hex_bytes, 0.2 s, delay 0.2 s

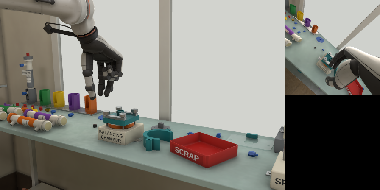R -150 171 948, 0 100 -1, 41 2 91, 43, tips 22 33 177, 34 96 178, 9 97 178, -14 57 94, -30 56 85. Camera 375, 0 19 98, 100 1 0

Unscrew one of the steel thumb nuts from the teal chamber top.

8A8A0D857800800800BF27FA8218018067F88068007F97FF800800800800800800
